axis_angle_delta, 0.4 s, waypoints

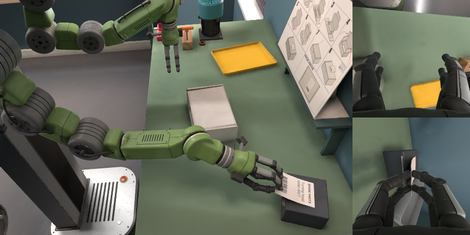R 759 -352 929, 85 -28 -44, 42 -14 90, 0, tips 18 -6 146, 18 7 146, -18 7 147, -18 -6 146. L 492 254 955, 1 9 -100, 0 100 9, 126, tips 18 74 147, 18 -74 146, -18 -74 146, -18 74 147. Base. Camera 518 -753 1633, -3 70 -72, 100 -4 -8

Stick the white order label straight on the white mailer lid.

right position: -1.9 0.6 5.0; rotation: 0.27 0.96 0.00 2.0; thumb: 0.0 0.3 -0.2; index: 0.0 -0.6 -0.3; middle: 0.0 -0.6 -0.3; ring: 0.0 0.5 -0.2
left position: 0.0 0.0 0.0; thumb: 0.0 0.1 0.0; index: 0.0 0.0 0.0; middle: 0.0 0.0 0.0; ring: 0.0 0.0 0.0
base: 0.0 0.0 0.0
